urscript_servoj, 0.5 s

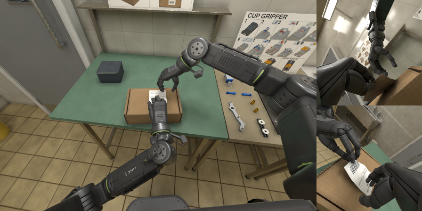R joints 80 37 -77 87 105 -66 -40, 540 -77 962, -1 1 -100, 9 100 1, 31, tips 13 18 104, 18 61 105, 3 61 105, -10 62 102, -23 64 92. L joints 15 7 -63 116 -72 -71 62, 469 -33 961, 88 8 -47, -48 2 -88, 0, tips 13 -34 104, 18 -43 105, 4 -44 104, -10 -41 102, -23 -41 92. Torso joints 694. Base. Camera 131 -6 1359, 63 -5 -77, -7 -100 0
servoj([1.3941, 0.6530, -1.3519, 1.5222, 1.8323, -1.1558, -0.7004]) # right
rq_move(158) # right
set_thumb([0.013, 0.018, 0.104]) # right
set_index([0.018, 0.061, 0.105]) # right
set_middle([0.003, 0.061, 0.105]) # right
set_ring([-0.010, 0.062, 0.102]) # right
set_little([-0.023, 0.064, 0.092]) # right
servoj([0.2612, 0.1219, -1.0939, 2.0271, -1.2620, -1.2337, 1.0897]) # left
rq_move(255) # left
set_thumb([0.013, -0.034, 0.104]) # left
set_index([0.018, -0.043, 0.105]) # left
set_middle([0.004, -0.044, 0.104]) # left
set_ring([-0.010, -0.041, 0.102]) # left
set_little([-0.023, -0.041, 0.092]) # left
set_torso([0.694])
set_base([0.000, 0.000, 0.0000])

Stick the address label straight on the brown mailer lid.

servoj([1.3563, 0.5842, -1.3848, 1.4660, 1.7938, -1.1037, -0.7225]) # right
servoj([0.2608, 0.1227, -1.0942, 2.0271, -1.2622, -1.2331, 1.0909]) # left
set_thumb([0.013, -0.040, 0.103]) # left
set_index([0.017, -0.038, 0.103]) # left
set_middle([0.004, -0.042, 0.103]) # left
set_little([-0.023, -0.042, 0.092]) # left
set_base([0.000, 0.000, 0.0002])
